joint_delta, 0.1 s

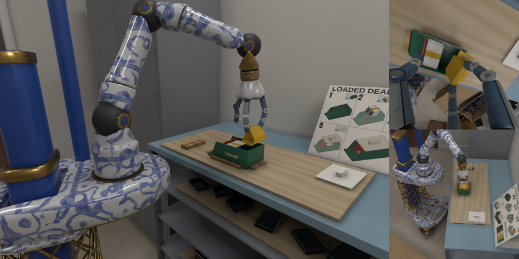R joints -38 24 -59 102 28 63 46, 506 -52 164, 10 4 -99, 24 -97 -1, 78, tips 0 -72 147, 30 13 153, -32 14 153. Torso joints 511. Base. Camera 77 -727 370, 30 91 -28, 95 -32 -2

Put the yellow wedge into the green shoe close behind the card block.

R476475511530480476461485t500500500i483497496m516497497 B500500500
